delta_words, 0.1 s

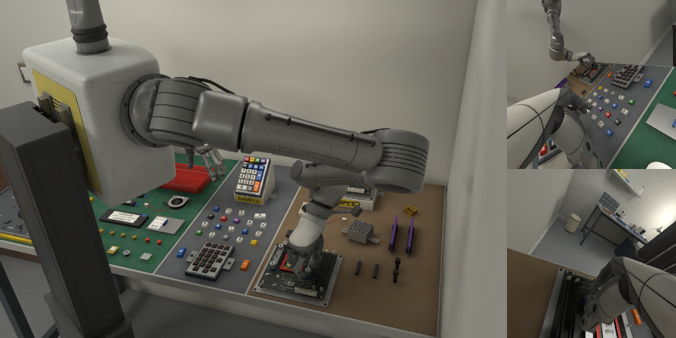R 77 844 906, -2 100 -1, -68 -2 -73, 10, tips 17 32 122, 18 69 124, 7 47 80, -11 43 71. L -215 747 1274, 0 100 0, -76 0 65, 104, tips 9 10 133, 25 -112 135, 7 -113 135, -11 -113 131. Base. Camera 880, -4 51 86, 100 7 0

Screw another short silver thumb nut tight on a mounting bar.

R near 1 tipnear 1 ccw 30 tipright 1 close 1t500500500i500500500m500501500r500501499 L right 0 B500500500
